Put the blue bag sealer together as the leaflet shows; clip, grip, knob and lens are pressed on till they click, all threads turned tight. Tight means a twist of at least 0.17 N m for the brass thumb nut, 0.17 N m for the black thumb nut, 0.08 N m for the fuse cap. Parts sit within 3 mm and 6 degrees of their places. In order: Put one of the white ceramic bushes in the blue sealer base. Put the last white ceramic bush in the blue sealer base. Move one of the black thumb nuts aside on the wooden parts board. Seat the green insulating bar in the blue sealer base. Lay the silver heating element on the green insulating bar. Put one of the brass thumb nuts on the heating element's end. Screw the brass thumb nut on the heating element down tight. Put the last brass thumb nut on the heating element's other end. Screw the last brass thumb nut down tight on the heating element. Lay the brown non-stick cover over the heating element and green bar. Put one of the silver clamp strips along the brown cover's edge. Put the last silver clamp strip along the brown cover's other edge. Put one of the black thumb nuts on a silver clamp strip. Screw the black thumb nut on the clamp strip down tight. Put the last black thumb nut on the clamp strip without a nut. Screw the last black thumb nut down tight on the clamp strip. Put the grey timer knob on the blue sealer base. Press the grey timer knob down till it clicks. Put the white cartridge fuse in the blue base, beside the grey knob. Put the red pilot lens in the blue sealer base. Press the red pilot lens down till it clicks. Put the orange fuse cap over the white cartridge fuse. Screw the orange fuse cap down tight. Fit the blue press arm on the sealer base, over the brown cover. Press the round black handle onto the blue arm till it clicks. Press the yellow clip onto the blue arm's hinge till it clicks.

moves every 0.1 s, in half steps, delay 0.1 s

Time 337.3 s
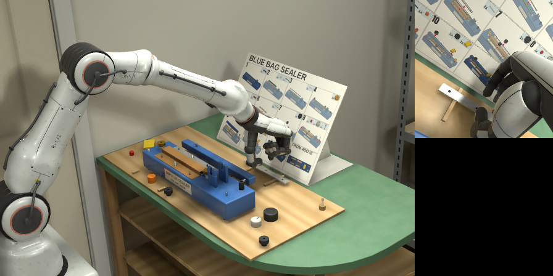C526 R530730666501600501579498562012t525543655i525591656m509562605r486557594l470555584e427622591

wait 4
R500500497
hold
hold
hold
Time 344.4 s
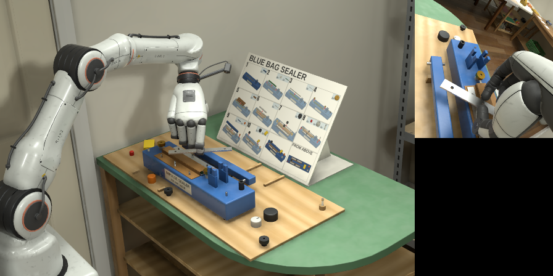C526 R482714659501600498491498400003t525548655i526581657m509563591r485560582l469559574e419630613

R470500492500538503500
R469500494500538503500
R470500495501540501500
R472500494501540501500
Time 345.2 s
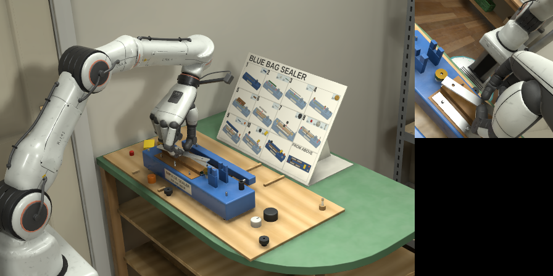C526 R470714657500600497440498420003t525548655i526581657m509563591r485560582l469559574e422630611

R478498494501532501500
R482500495501522501500
R487504495501514501500
R493512496
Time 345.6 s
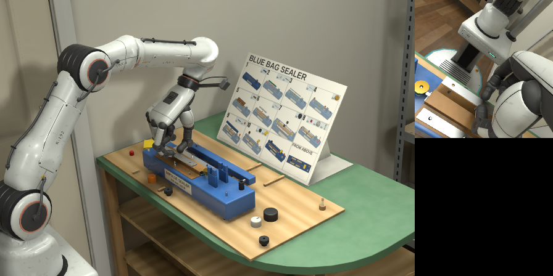C526 R465715657499600498423498436003t525548655i526581657m509563591r485560582l469559574e422628608

R499516496
R500510497
hold
hold
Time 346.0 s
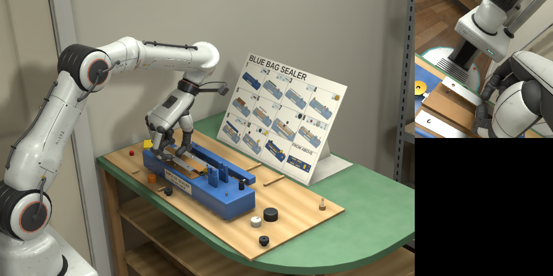C526 R465718657498600498422497438003t525548655i526581657m509563591r485560582l469559574e422628608

R501502499501498499500
R500506500501496499500
R500506500
hold
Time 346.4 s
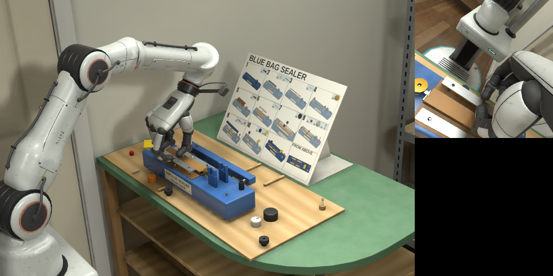C526 R465719657499600499423498436003t525548655i526581657m509563591r485560582l469559574e422628608

R500500497
Rt499505499
hold
hold
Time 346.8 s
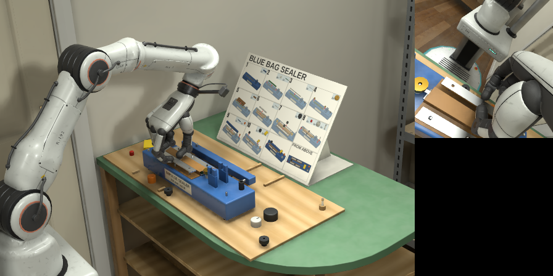C526 R465719657499600499423498436003t525548656i526581657m509563591r485560582l469559574e422628608

R500500497
R500502497
R499504499
R499504499
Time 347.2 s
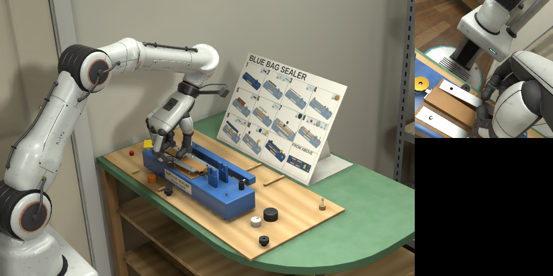C526 R465720657499600499423498436003t524548656i526581657m509563591r485560582l469559574e422628608

R500504497
R500502497
Rt501505497
hold
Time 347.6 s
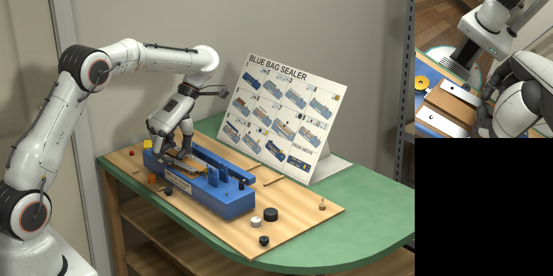C526 R465720657499600499423498436003t524548656i526581657m509563591r485560582l469559574e423629608

hold
hold
hold
R500500497
R500500497501498499500
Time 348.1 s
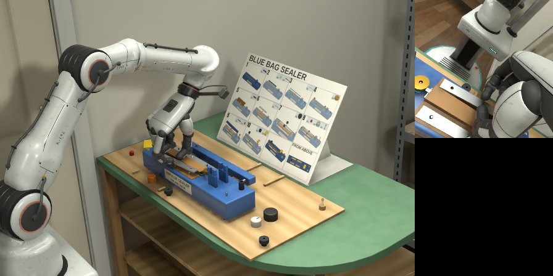C526 R465721657499600499423498436003t524548655i526581657m509563591r485560582l469559574e423629608

hold
R499500499
hold
hold
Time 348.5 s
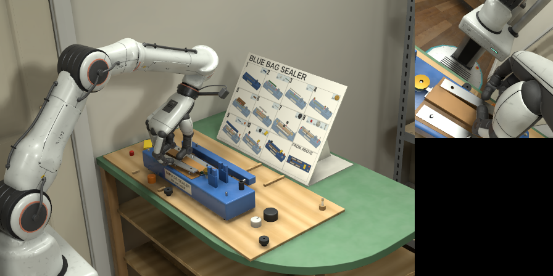C526 R465721657500600499423499436003t524548655i526581657m509563591r485560582l469559574e422628608

Rt501503499i500498499
Rt500500501i500499500
Rt500499500i500501500
Rt500498500i500502500
Rt500497500i500503500
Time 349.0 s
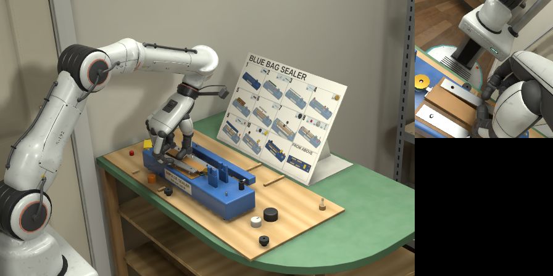C526 R465721657500600499423499436003t524548655i526582657m509563591r485560582l469559574e422628608

Rt500496500i500503500
Rt500493500i499507499m500499505r500498503l501498503
Rt500493500m500499508r500498506l501497504
Ri499504500m500499510r500499505l500499503
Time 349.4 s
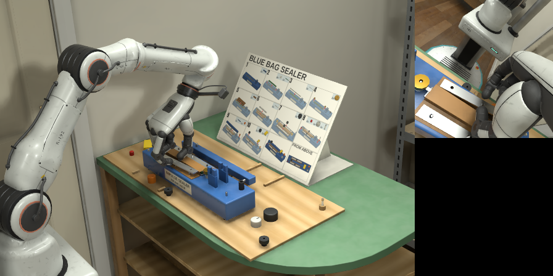C526 R465721657500600499423499436011t524543654i526588656m509562594r486558584l469557576e422628608

Rm500500508r500500503l500500502
R500494497r500500503l501500502
R500486497m500500503r500500503l501500502
R499484496t500503500r500500503l501500502
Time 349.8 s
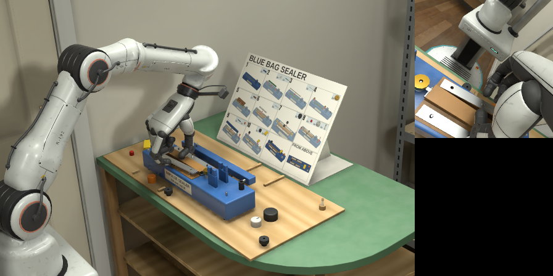C526 R465720657500600499423499436016t524539654i525590657m509562604r486558589l469556580e422628608

Rt500504500r500500503l500500502
R499498499t500504500r500500503l500500502
Rr500500503l500500502
Rl501500502
